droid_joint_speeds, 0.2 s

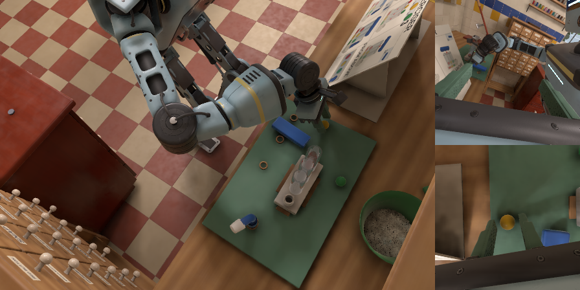R joints 110 36 -85 104 -121 76 57, 588 -129 843, 43 9 -90, 23 -97 1, 37. L joints 59 40 18 115 -51 89 -21, 404 265 1110, 4 -100 -7, -98 -5 18, 110. Torso joints 351. Base. Camera 684 -595 1674, -32 27 -91, 80 59 -11

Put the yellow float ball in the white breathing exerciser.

[-0.06, -0.03, -0.03, -0.08, -0.06, -0.07, -0.02, 0.66, 0.00, 0.00, 0.00, 0.00, 0.00, 0.00, 0.00, 0.00, 0.000, 0.000, 0.000, 0.00]
